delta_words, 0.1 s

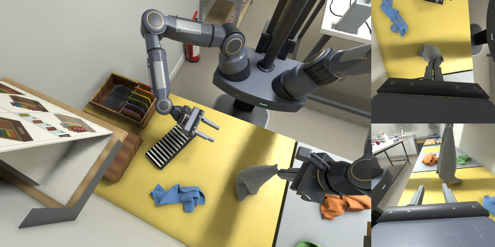R 86 650 253, 87 29 -41, -42 0 -91, 46. L 266 534 78, -25 95 20, 63 1 78, 2. Base. Camera 801, -4 91 42, 100 4 0

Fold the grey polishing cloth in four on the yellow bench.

R right 2 down 1 near 1 tipright 1 L left 4 up 22 away 19 tipaway 1 ccw 3 tipleft 2 open 1 B500500500
